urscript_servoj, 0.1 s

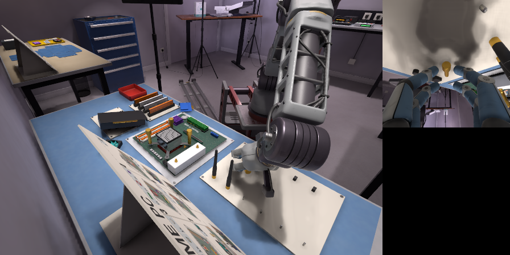R joints 18 40 85 -12 90 73, 768 -206 32, -60 -2 -80, 4 -100 0, 28, tips 18 -22 147, 18 22 146, -18 22 146, -18 -22 147. Torso joints 260. Base. Camera 1159 -365 439, -81 -1 -59, -1 100 -1
servoj([0.3215, 0.6955, 1.4854, -0.2137, 1.5782, 1.2721])
rq_move(198)
set_thumb([0.018, -0.022, 0.147])
set_index([0.018, 0.022, 0.146])
set_middle([-0.018, 0.022, 0.146])
set_ring([-0.018, -0.022, 0.147])
set_torso([0.260])
set_base([0.000, 0.000, 0.0000])

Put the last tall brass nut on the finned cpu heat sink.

servoj([0.3216, 0.6998, 1.4891, -0.2135, 1.5694, 1.2737])
set_base([0.000, 0.000, -0.0003])
